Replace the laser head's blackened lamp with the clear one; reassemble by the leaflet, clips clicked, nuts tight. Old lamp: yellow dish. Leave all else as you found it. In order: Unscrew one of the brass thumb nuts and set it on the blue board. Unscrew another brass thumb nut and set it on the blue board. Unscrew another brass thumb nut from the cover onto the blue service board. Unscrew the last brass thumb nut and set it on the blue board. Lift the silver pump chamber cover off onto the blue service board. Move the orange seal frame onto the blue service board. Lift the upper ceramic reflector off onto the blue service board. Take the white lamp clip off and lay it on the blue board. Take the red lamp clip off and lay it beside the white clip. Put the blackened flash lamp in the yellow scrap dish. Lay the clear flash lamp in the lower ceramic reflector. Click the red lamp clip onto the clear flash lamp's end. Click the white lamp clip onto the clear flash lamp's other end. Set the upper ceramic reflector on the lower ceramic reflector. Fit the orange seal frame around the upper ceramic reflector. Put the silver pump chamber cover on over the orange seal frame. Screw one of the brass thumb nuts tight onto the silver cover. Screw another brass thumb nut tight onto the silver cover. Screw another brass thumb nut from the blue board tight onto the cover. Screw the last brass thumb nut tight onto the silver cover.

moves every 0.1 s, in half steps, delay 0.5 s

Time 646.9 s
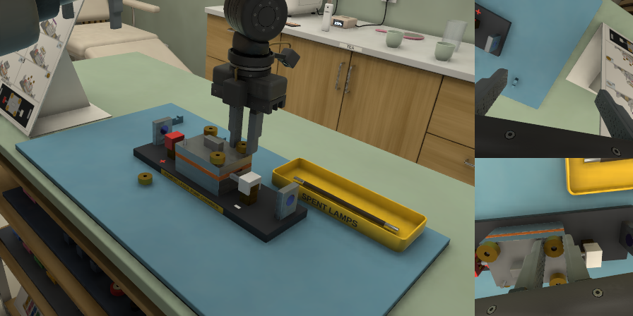C528 R507581407500600500572500431024e510494348 L435544453500600500413500549110e381473418

R498500500500634500500e500502502
R498500500500634500500e500500500
R498500500500634500500e502504498
R498500500500634500500e500500500
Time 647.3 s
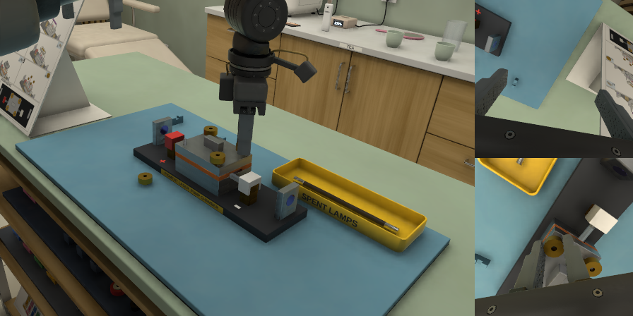C528 R507581407500600500480500402024e510494348 L435544453500600500413500549110e381473418

R498500500500634500500e500500500
R500500500500632500500e500500500
R500500500500632500500
R500500500500626500500
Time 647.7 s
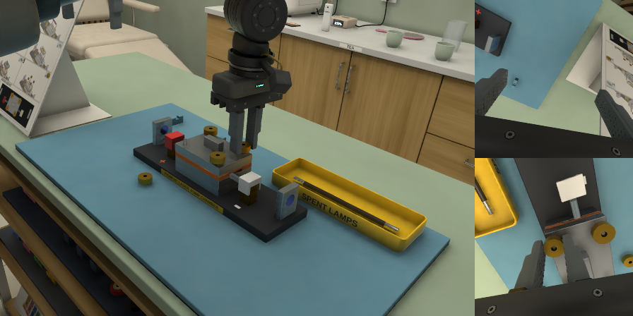C528 R507581406500600500412500453024e511494348 L435544453500600500413500549110e381473418

R500500500500584500500
R500500500500538500500
hold
hold
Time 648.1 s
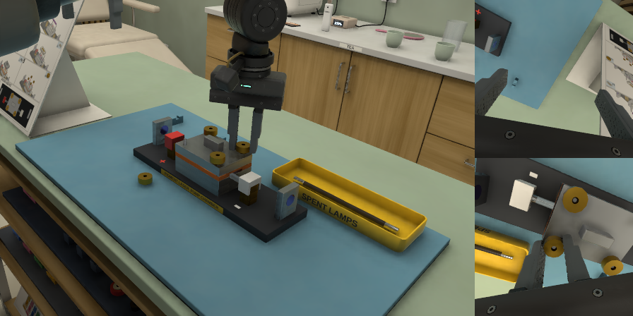C528 R507581406500600500408500539024e511495348 L434544453500600500413500549110e381473418

hold
R500500500500496500510
R500500500500488500506e498490498
R500500500500448500500
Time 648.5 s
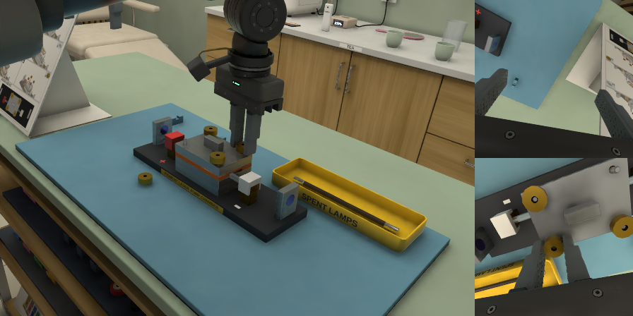C528 R507581406500600500437500578024e512497348 L434544453500600500413500549110e381473418

R500500500500406500500
R500498500500376500500
R500498500500368500500e489472502
R500498500500366500500
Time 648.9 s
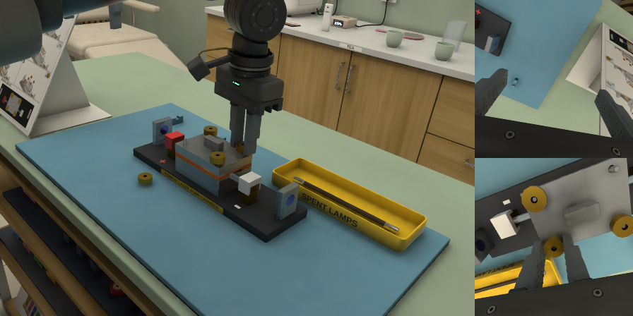C528 R507581406500600500435500576033e511497348 L434544453500600500413500549110e381473418

R498500500500366500500
R498500500500368500500
R500500500500368500500e498496500
R500498500500366500500
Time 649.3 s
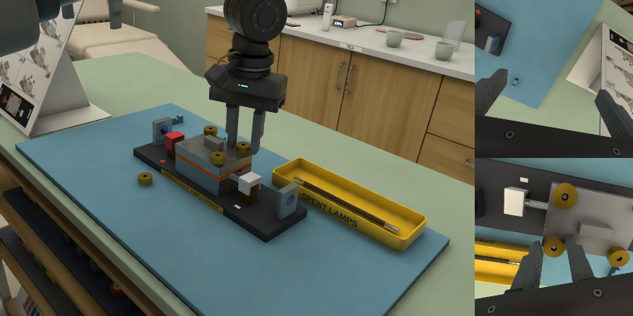C528 R507582406500600500403500525030e511494348 L434544453500600500413500549110e381473418

R500500500500366500500e502504498
R500498500500366500500
R500500500500368500500e502504500
R500498500500366500500e502504498
